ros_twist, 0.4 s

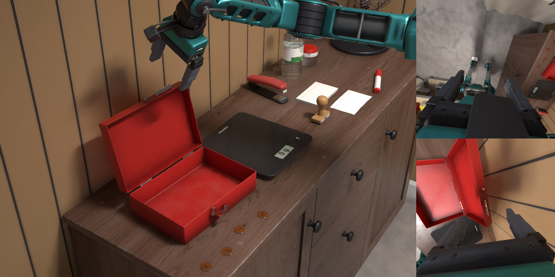R 342 -729 284, -4 -44 -90, -8 -90 44, 89. L 409 -22 407, 0 0 -100, 0 -100 0, 94. Camera 1205 24 853, -66 -50 -55, -59 81 -2

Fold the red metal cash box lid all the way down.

right_twist: {linear: {x: -0.003, y: -0.034, z: -0.070}, angular: {x: 0.00, y: 0.00, z: 0.00}}
right_gripper: {position: 0.035}
left_twist: {linear: {x: 0.000, y: 0.000, z: 0.000}, angular: {x: 0.00, y: 0.00, z: 0.00}}
left_gripper: {position: 0.094}
